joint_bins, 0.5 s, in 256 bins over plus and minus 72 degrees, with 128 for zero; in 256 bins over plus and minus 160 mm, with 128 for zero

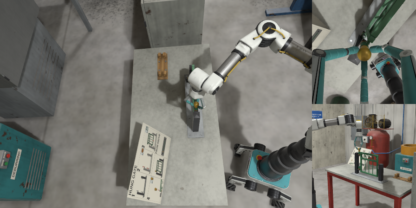R joints 100 23 -102 92 99 -82 -139, 615 -35 322, 0 0 -100, -89 -45 0, 26, tips 0 -19 199, 17 10 199, -16 10 199. Torso joints 472. Base. Camera 480 508 1554, 26 -35 -90, -92 -37 -13

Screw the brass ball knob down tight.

131 127 124 128 131 130 227 16 128 128 128 128 127 128 128 128 128 128 128 128 128
